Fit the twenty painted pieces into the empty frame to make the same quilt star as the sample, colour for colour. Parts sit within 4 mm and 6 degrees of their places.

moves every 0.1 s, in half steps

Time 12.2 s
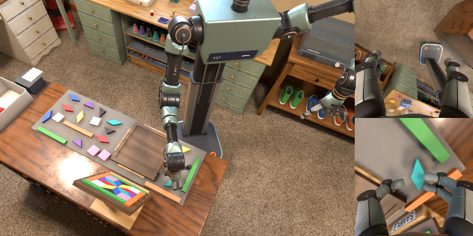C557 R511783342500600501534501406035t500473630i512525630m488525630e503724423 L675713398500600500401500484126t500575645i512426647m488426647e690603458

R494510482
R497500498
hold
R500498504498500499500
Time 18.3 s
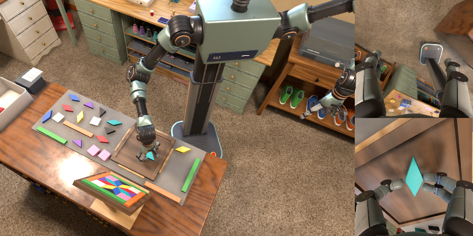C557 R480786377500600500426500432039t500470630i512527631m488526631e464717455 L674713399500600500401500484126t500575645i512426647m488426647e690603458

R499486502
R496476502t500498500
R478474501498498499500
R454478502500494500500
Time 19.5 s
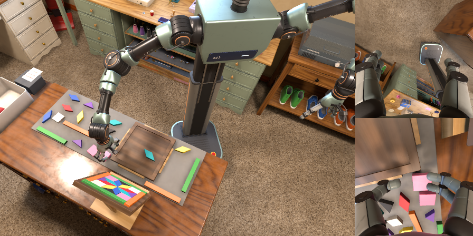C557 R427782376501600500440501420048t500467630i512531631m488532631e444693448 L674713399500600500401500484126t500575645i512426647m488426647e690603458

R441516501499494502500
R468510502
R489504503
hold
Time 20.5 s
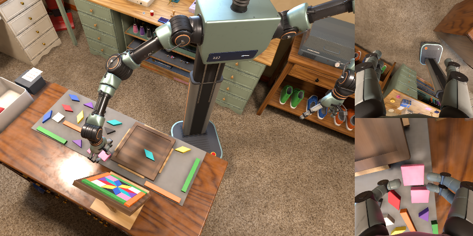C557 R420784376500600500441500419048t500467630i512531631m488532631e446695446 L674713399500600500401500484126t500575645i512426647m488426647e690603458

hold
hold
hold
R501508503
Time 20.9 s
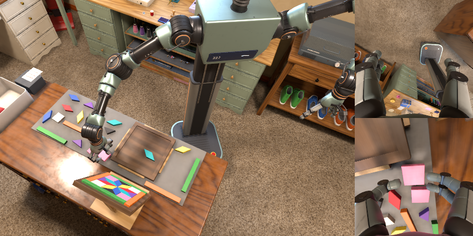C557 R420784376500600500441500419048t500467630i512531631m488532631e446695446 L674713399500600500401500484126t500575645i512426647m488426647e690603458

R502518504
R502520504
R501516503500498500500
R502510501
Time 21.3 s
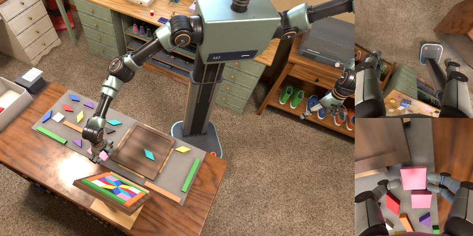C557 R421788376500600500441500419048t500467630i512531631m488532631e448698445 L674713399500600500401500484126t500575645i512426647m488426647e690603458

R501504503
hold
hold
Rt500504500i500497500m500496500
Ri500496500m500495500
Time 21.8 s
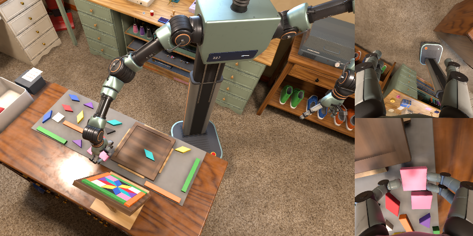C557 R421789376500600500442500419047t500467630i512531631m488531631e448699444 L674713399500600500401500484126t500575645i512426647m488426647e690603458

Ri500495500m500495500
Rt500504500i500498500m500495500
R501500503t500503498i500499499m500499499
Rt500505498i500498499m500499499
R501498503m500498499
R502490501
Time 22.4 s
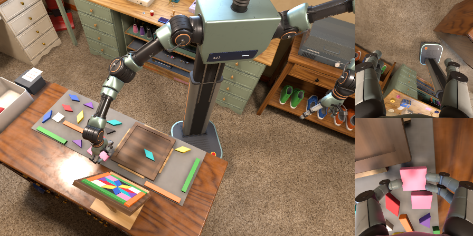C557 R421789377500600500442500419042t500470630i512529631m488529631e448699444 L674713399500600500401500484126t500575645i512426647m488426647e690603458

R502480501
R501470503
R503462502
R523460498
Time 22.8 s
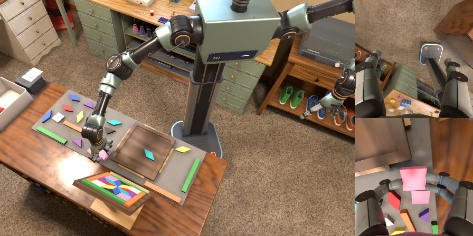C557 R421784376500600500442500419042t500470630i512529631m488529631e445694446 L674713399500600500401500484126t500575645i512426647m488426647e690603458

R549460493500496500500
R586470487500492500500
R615484482500490500500
R626494479500490500500
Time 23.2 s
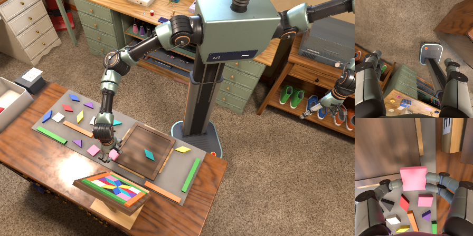C557 R438778373500600500446500416042t500470630i512529631m488529631e444693448 L674713399500600500401500484126t500575645i512426647m488426647e690603458

R627498478501490498500
R627498478501490498500
R626500479500490500500
R610506482500490500500
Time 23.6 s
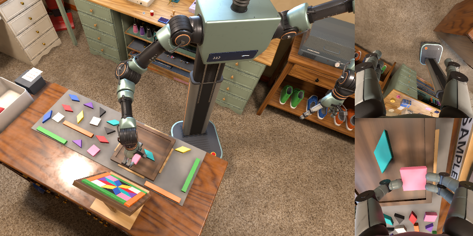C557 R465778368500600500452500412042t500470630i512529631m488529631e456709447 L674713399500600500401500484126t500575645i512426647m488426647e690603458

R591512486498492499500
R560510490
R531506496500498500500
R512502500
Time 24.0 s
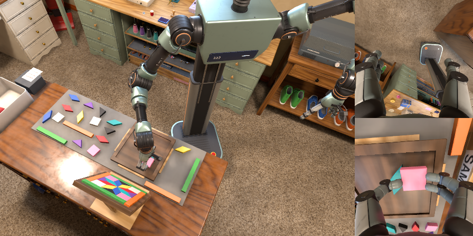C557 R479780365500600500456500410042t500470630i512529631m488529631e468718445 L675713399500600500401500484126t500575645i512426647m488426647e690603458

hold
hold
hold
hold
hold
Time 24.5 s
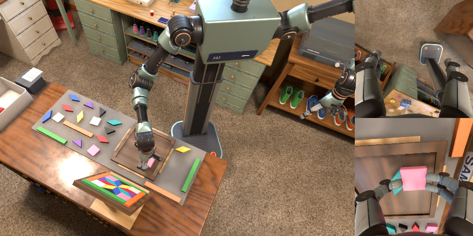C557 R479780365500600500456500410042t500470630i512529631m488529631e468718444 L674713399500600500401500484126t500575645i512426647m488426647e690603458

R497504501
R497510501
R499512502
R499512502
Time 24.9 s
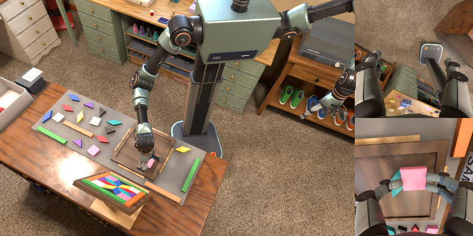C557 R479783365500600500456500410042t500470630i512529631m488529631e469719444 L674713399500600500401500484126t500575645i512426647m488426647e690603458

R501508503
R501502503
R500500504
R500502504
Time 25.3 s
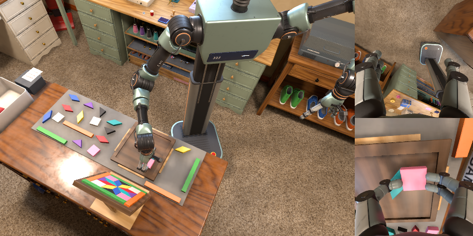C557 R479784365500600500456500410042t500470630i512529631m488529631e470719445 L674713399500600500401500484126t500575645i512426647m488426647e690603458

R501504503
R501506503
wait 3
Rt500502499i500499499m500498499
R499500502t500499500i500499500m500499500
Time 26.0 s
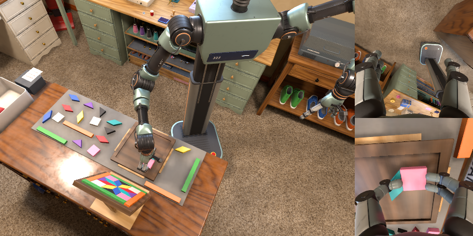C557 R479785366500600500456500410042t500470630i512529631m488529631e470720445 L674713399500600500401500484126t500575645i512426647m488426647e690603458

Rt500498500i500502500m500502500
Rt500497500i500503500m500503500
R501496503
R501494503
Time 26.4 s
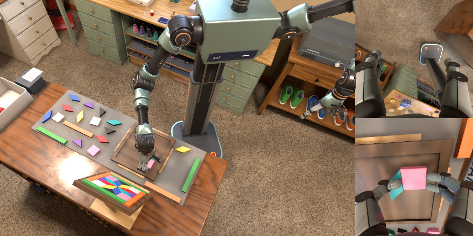C557 R479785366500600500456500410047t500467630i512532631m488532631e470720445 L674713399500600500401500484126t500575645i512426647m488426647e690603458

R499484502
R501476498
R511478483
R523482463
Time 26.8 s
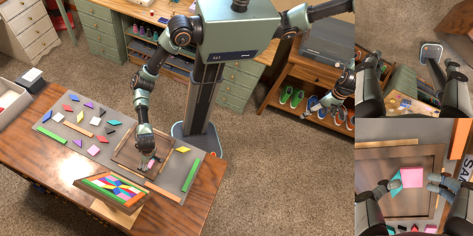C557 R481781363500600500456500410048t500467630i512532631m488532631e470719443 L674713399500600500401500484126t500575645i512426647m488426647e690603458

R540490433
R553494408
R561498394
R560502400
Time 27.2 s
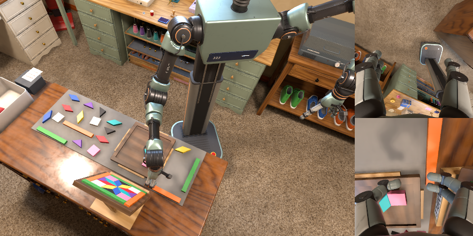C557 R492780342500600501456501410048t500467630i512532631m488532631e487721425 L675713398500600500401500484126t500575645i512426647m488426647e690603458

R551510414
R541516431
R525512457
R514506478
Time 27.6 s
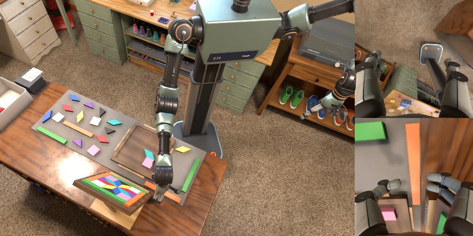C557 R500783329500600501456501410048t500467630i512532631m488532631e500715409 L675713399500600500401500484126t500575645i512426647m488426647e690603458

R504502493
hold
hold
hold
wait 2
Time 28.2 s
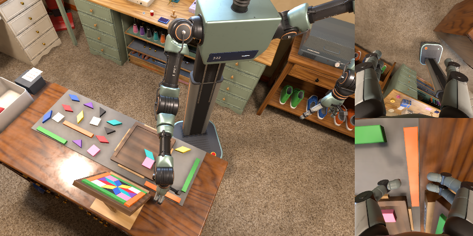C557 R500784328500600500456500410048t500467630i512532631m488532631e501714408 L674713399500600500401500484126t500575645i512426647m488426647e690603458

R496500502
hold
hold
hold
R499508502t500508500i500492500m500492500
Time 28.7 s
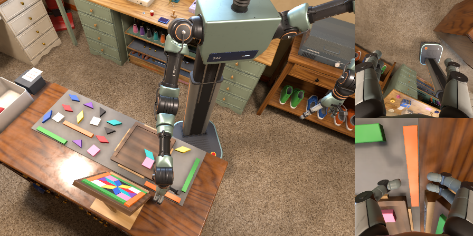C557 R500784328500600500456500410048t500467630i512532631m488532631e501714408 L674713399500600500401500484126t500575645i512426647m488426647e690603458

R498518503t500500501i500499500m500499500
R499520502t500504499i500496499m500496499
R499516502t500505500i500495500m500495500
R501510503t500506499i500495500m500495500
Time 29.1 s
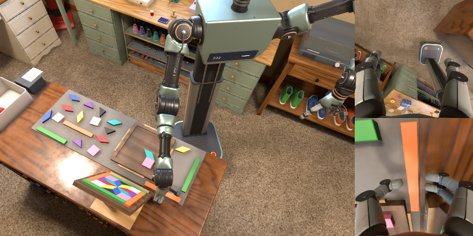C557 R500788328500600500456500410041t500470630i512528631m488528631e501713406 L674713399500600500401500484126t500575645i512426647m488426647e690603458

R501506503i500495500m500495500
Rt500502500i500495500m500495500
Rt500502500
R498498503t500502500
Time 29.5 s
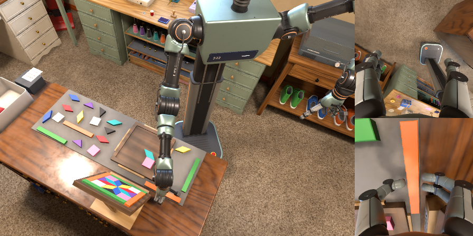C557 R500789328500600500456500410029t500476630i512522631m488522631e502713406 L674713399500600500401500484126t500575645i512426647m488426647e690603458

Rt500499500
Rt500501499i500497499m500498499
Rt500500499i500499500m500499500
Rt500503500i500497500m500497500
Rt500505500i500495500m500495500
hold
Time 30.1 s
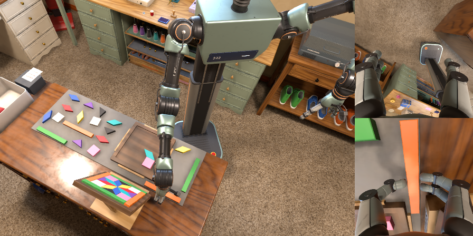C557 R500789328500600500456500410024t500478629i512518630m488519630e502713406 L674713399500600500401500484126t500575645i512426647m488426647e690603458

Rt500504500i500495500m500495500
Rt500499500i500499500m500499500
Rt500502499i500498499m500499499
Rt500503498i500498498m500498498
Rt500504498i500497498m500497498
R501494503i500497499
R501486503m500498500
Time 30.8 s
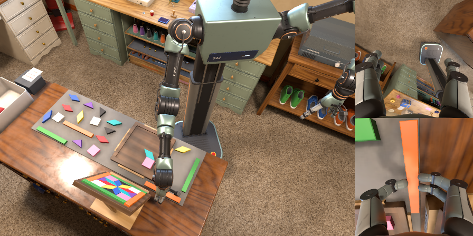C557 R500789328500600500456500410018t500481629i512515630m488515630e502713406 L675713399500600500401500484126t500575645i512426647m488426647e690603458

R499476502t500504499m500497500
R499466502i500497499
R497460512500490500500
R495458530500474500500t500505498i500496498m500496498
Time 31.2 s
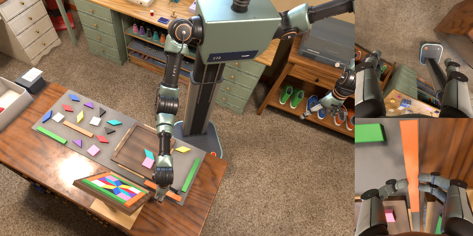C557 R500783329500600500458500409017t500481630i512515631m488515631e500715409 L674713399500600500401500484126t500575645i512426647m488426647e690603458

R491464556501450498500
R486474579501424498500
R485486596500406500500
R486494602500400500500
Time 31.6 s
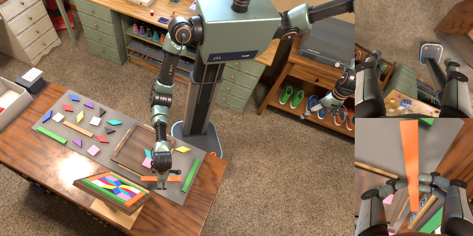C557 R498777344500600499509499400017t500481630i512515631m488515631e492723424 L674713399500600500401500484126t500575645i512426647m488426647e690603458

R486498602501402498500
R485502599503404499500
R487508589502410501500
R489512578501422498500
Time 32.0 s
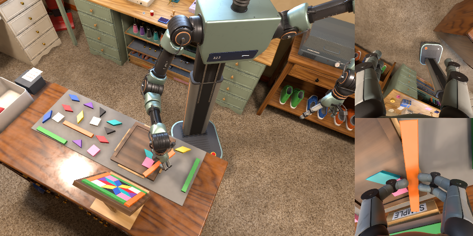C557 R495778365499600499572500430017t500481630i512515631m488515631e481725444 L674713399500600500401500484126t500575645i512426647m488426647e690603458

R491510560501440498500
R494506536500464500500
R497504517500484500500
hold
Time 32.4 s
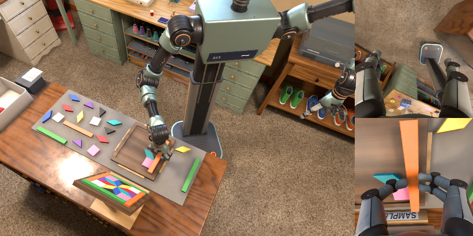C557 R494780374500600499589500455017t500481630i512515631m488515631e475724452 L674713399500600500401500484126t500575645i512426647m488426647e690603458

R499500502503500499500
hold
R501498503
R501500503497500501500
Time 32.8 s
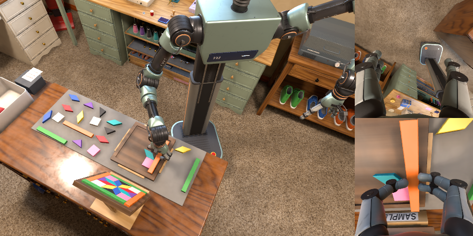C557 R494780374500600501590500456017t500481630i512515631m488515631e476724451 L674713399500600500401500484126t500575645i512426647m488426647e690603458

R501504503495500504500
R501508503495500504500
R500508500
R500510500
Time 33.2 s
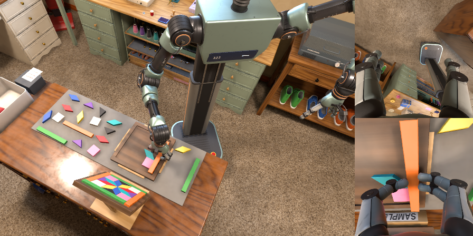C557 R494782374498600498590501456017t500481630i512515631m488515631e477725453 L674713399500600500401500484126t500575645i512426647m488426647e690603458

R500512500
R499514502
R499514502
R498512503
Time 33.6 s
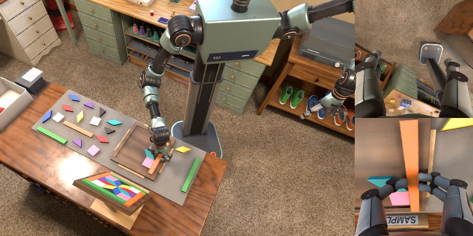C557 R494785374498600498590501456017t500481630i512515631m488515631e478725453 L674713399500600500401500484126t500575645i512426647m488426647e690603458

hold
R499500502
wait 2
R499500502t500503498i500498499m500498499
Rt500500499i500499500m500499500
Rt500498500i500502500m500502500
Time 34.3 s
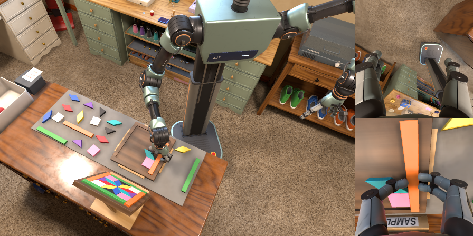C557 R494786374498600498590501456017t500481630i512515631m488515631e479726453 L675713399500600500401500484126t500575645i512426647m488426647e690603458

Rt500497500i500503500m500503500
R499498502t500496500i500505500m500505500
R499494502t500498500
R499484502i500503500m500503500
